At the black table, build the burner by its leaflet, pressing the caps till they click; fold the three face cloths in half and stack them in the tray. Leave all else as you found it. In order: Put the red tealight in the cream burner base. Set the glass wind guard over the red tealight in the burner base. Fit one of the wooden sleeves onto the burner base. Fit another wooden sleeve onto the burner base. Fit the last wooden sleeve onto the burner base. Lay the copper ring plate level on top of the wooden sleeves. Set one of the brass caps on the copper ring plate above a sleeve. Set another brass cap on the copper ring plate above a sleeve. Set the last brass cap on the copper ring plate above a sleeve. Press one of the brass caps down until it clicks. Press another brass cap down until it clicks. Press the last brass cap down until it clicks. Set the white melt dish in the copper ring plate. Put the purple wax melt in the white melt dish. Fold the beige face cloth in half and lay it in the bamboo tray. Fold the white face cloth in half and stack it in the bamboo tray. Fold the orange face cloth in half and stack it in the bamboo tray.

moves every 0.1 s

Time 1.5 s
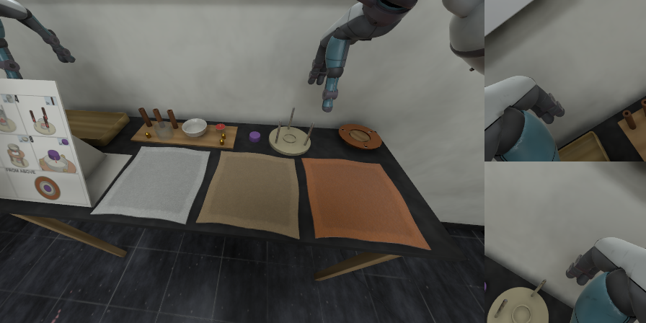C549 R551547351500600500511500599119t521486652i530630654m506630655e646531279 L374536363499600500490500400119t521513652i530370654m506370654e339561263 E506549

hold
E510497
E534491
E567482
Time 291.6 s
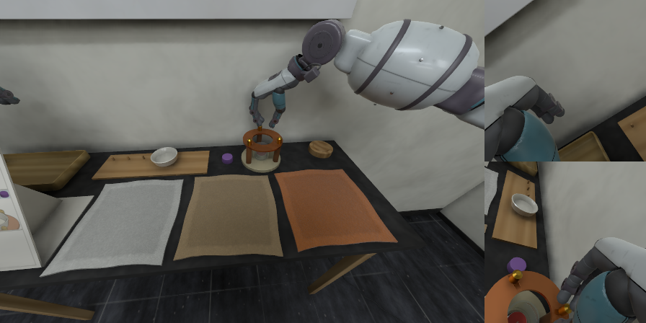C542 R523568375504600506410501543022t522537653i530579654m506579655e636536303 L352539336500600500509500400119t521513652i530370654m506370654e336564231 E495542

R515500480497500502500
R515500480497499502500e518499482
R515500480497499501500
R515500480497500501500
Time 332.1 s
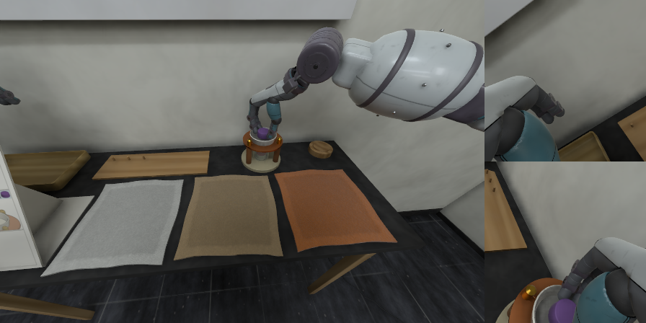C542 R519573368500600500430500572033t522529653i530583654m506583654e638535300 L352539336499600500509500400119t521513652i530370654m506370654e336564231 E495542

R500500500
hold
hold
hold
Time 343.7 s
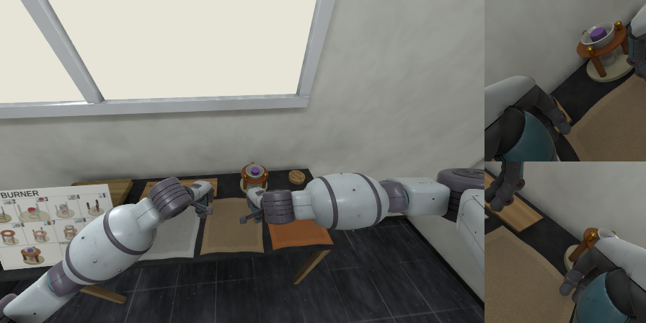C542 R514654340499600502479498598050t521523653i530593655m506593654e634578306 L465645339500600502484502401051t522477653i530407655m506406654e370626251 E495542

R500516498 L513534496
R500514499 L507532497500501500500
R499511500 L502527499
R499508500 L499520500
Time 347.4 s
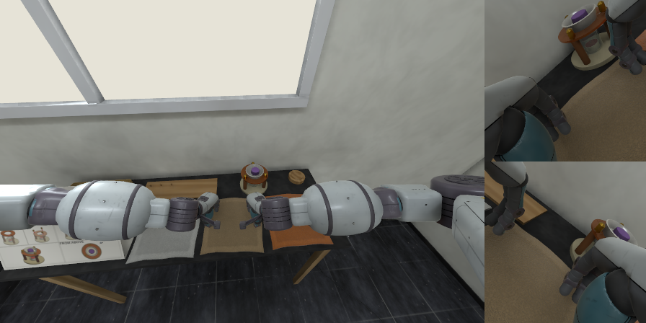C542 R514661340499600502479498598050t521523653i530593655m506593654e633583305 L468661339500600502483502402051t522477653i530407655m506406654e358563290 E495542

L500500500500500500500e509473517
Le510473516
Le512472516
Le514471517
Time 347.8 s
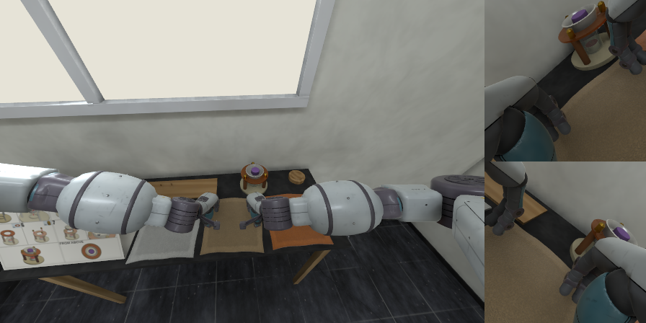C542 R514660340499600502479498598050t521523653i530593655m506593654e633582305 L467661339500600502483502402051t522477653i530407655m506406654e362552296 E495542

L501500500e516472518
Le517473517
Le514477513
L500499500
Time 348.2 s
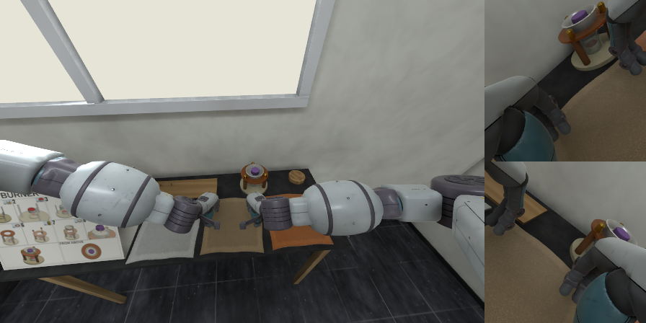C542 R514660340499600502479498598050t521523653i530593655m506593654e633582305 L468660339500600502483502402051t522477653i530407655m506406654e368541303 E495542

hold
hold
hold
hold
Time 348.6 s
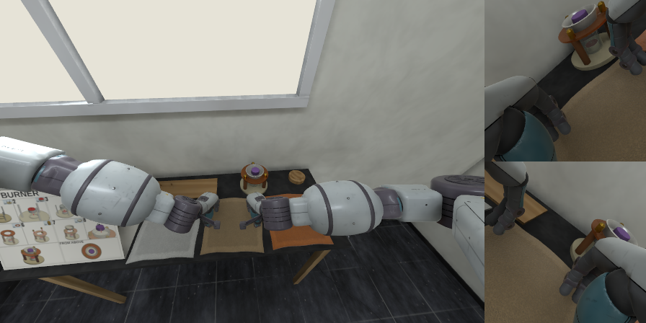C542 R514660339499600502479498598050t521523653i530593655m506593654e633583305 L468660338500600502483502401051t522477653i530407655m506406654e369540303 E495542

Re499496503
Re497487509
Re495480513
Re493476515
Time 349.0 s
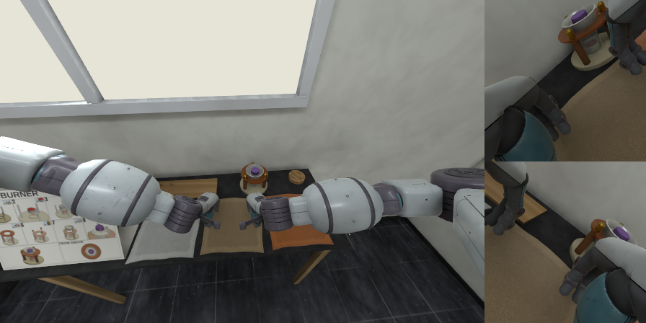C542 R514660339499600502479498598050t521523653i530593655m506593654e632578308 L468660338500600502483502401051t522477653i530407655m506406654e369540303 E495542

Re492475515
Re491475515
Re490475515
R500500500e489475515
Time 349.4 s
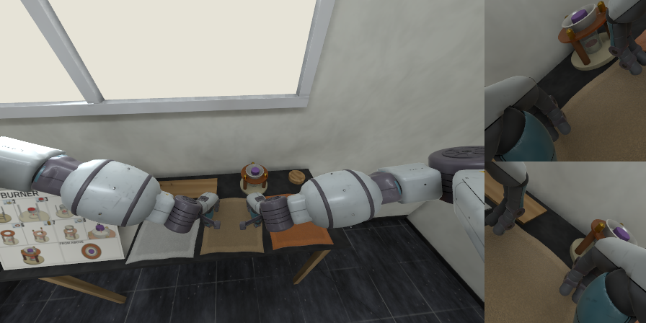C542 R514661339499600502479498598050t521523653i530593655m506593654e629567314 L468660338500600502483502401051t522477653i530407655m506406654e369540303 E495542

R500500500500500499500e488475515
Re487474515
Re486473514
Re485473514
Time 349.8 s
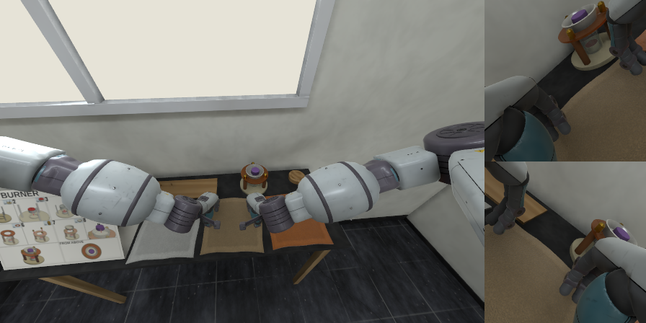C542 R514661340499600502479498598050t521523653i530593655m506593654e623556321 L468661338500600502483502401051t522477653i530407655m506406654e369540303 E495542

Re484472514
Re482472514
Re481472513
R500500500e485479510
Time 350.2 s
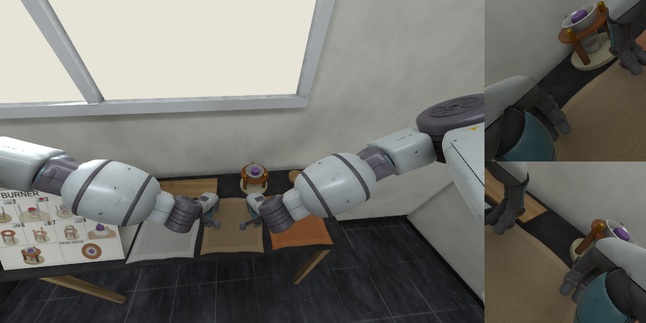C542 R514661340499600502479498598050t521523653i530593655m506593654e616545326 L468661339500600502483502401051t522477653i530407655m506406654e369540303 E495542

Re493490505
R501500500
hold
hold
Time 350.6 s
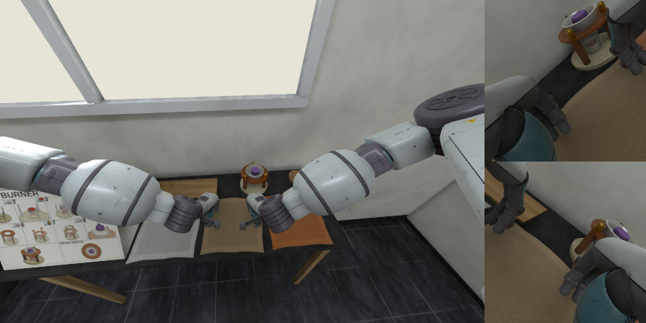C542 R514661340500600502479498598050t521523653i530593655m506593654e614542327 L468660338500600502483502401051t522477653i530407655m506406654e369540303 E495542

hold
R499503500e502506499 L499503500
R500506500e505512497 L499506499e496510497
R501509501e506516496 L500510498e494517495
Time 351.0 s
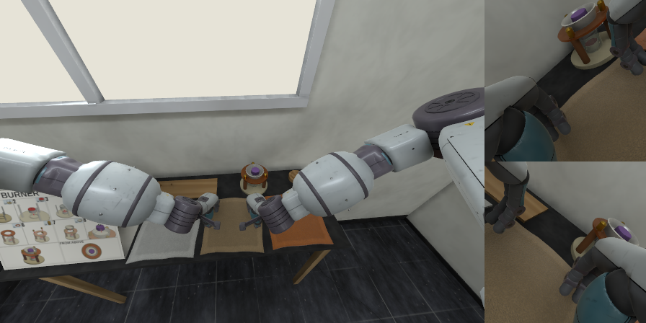C542 R514662340500600502479498598050t521523653i530593655m506593654e615545327 L467661338500600502483502401051t522477653i530407655m506406654e369542303 E495542

R501510501e506517496 L500511497e494519494
R500510501e505516496 L499511498e494518494
R500509500e505516496 L499510498e494517494
R500507500e506514495 L500507498e494515494
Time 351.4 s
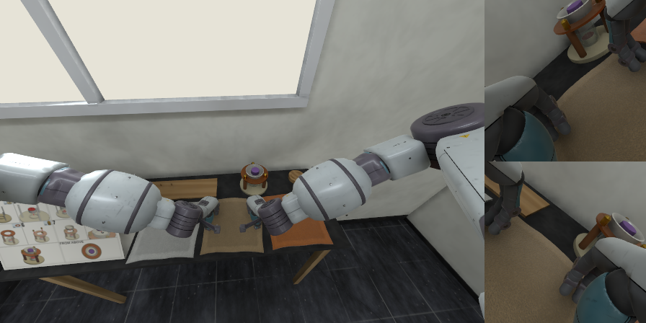C542 R514666340500600502479498598050t521523653i530593655m506593654e617551325 L467666337500600502483502401051t522477653i530407655m506406654e366550301 E495542

R500505500e506512495 L500504499e495512494
R500502501500500500500e504507497 L499502500
R501501500
hold
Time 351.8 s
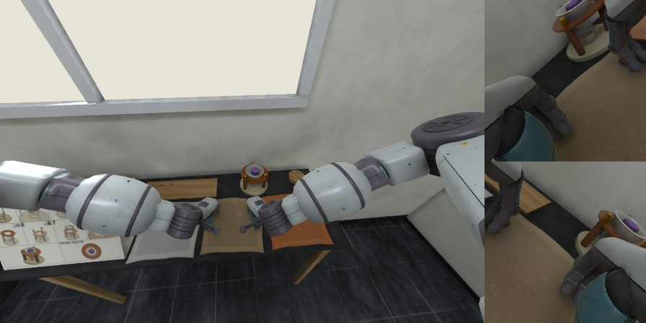C542 R514667340500600502479498598050t521523653i530593655m506593654e619555324 L467667337500600502483502401051t522477653i530407655m506406654e365553299 E495542

hold
hold
R500501500 L500501500
R500502500 L500502500
R500503500 L500503500
